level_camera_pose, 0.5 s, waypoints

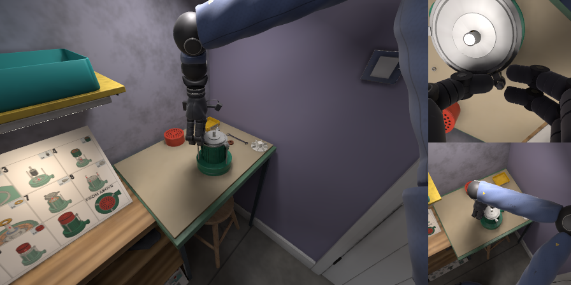R -57 374 527, 0 100 0, -19 0 -98, 13, tips 0 -19 159, 15 17 160, -15 17 160. Base. Head -8 36. Camera 536, 0 59 80, 100 0 0
R486594382500600500481500402013t500500500i500500500m500500500 B500500500 E500500

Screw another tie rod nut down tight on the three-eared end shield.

R485594383500600500570499429012
